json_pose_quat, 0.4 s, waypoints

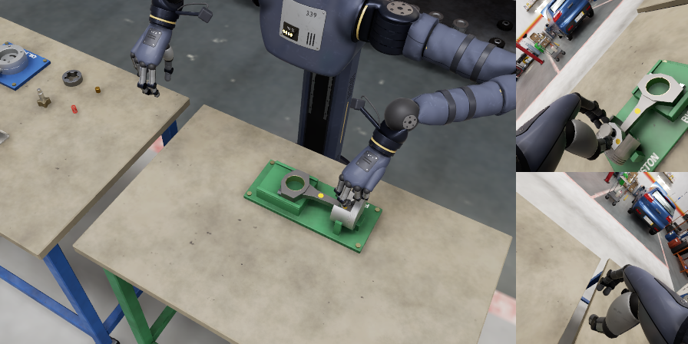R 474 -182 243, 0 0 -100, 100 5 0, 42, tips 15 19 124, 24 75 125, 6 75 125, -10 40 66, -21 39 60. L 429 315 114, 0 0 -100, -97 26 0, 19, tips 15 -30 124, 24 -64 125, 6 -64 125, -10 -43 56, -22 -42 51. Camera 1150 518 1089, -53 -33 -78, -54 84 0
{"right": {"position": [0.474, -0.182, 0.243], "rotation": [0.002, 0.689, 0.725, -0.001], "gripper": 0.042, "thumb": [0.015, 0.019, 0.124], "index": [0.024, 0.075, 0.125], "middle": [0.006, 0.075, 0.125], "ring": [-0.010, 0.040, 0.066], "little": [-0.021, 0.039, 0.060]}, "left": {"position": [0.429, 0.315, 0.114], "rotation": [0.001, -0.609, 0.793, 0.002], "gripper": 0.019, "thumb": [0.015, -0.030, 0.124], "index": [0.024, -0.064, 0.125], "middle": [0.006, -0.064, 0.125], "ring": [-0.010, -0.043, 0.056], "little": [-0.022, -0.042, 0.051]}}

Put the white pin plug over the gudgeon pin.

{"right": {"index": [0.024, 0.076, 0.125]}, "left": {"position": [0.427, 0.317, 0.105], "rotation": [0.005, -0.609, 0.794, 0.001], "gripper": 0.004, "thumb": [0.016, -0.044, 0.120], "index": [0.023, -0.057, 0.123], "middle": [0.006, -0.056, 0.123], "ring": [-0.010, -0.042, 0.057], "little": [-0.021, -0.041, 0.052]}}
